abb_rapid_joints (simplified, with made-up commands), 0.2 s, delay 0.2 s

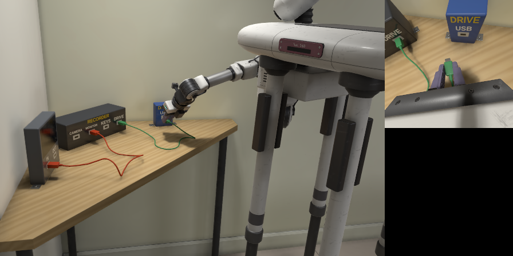R joints 41 106 -93 132 -122 75 93, 708 168 72, 66 8 -75, 12 -99 0, 19. Torso joints 582. Base. Camera -597 885 559, 79 -52 -33, -53 -84 4
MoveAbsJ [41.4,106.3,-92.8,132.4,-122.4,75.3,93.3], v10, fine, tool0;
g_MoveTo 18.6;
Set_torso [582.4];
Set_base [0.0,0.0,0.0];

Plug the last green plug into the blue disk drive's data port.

MoveAbsJ [35.8,105.8,-97.7,127.9,-128.4,86.5,107.6], v150, fine, tool0;
g_MoveTo 0.5;
